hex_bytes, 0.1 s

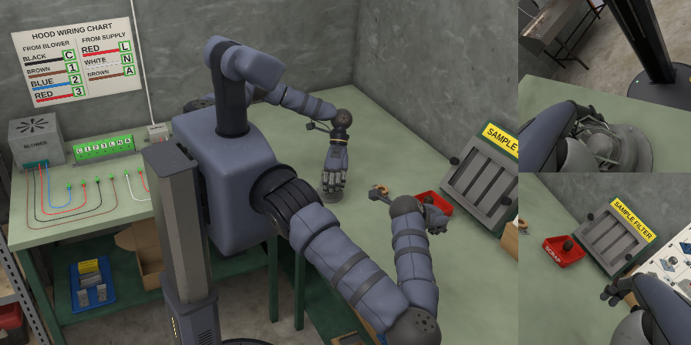R 401 890 966, 14 98 13, 73 -19 66, 70, tips 15 4 124, 24 89 126, 6 89 125, -10 40 66, -21 39 60. L 210 1007 1359, 0 100 0, 25 0 97, 61, tips 16 -11 124, 21 -87 125, 4 -87 125, -12 -80 122, -28 -82 109. Base. Camera 1911, -2 57 82, 100 3 0

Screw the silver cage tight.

8008008008008008004608008008008008008008008008008008008008008008007FB8028017FF7FFA78837800800800800800800800800800800800800800800800800800800
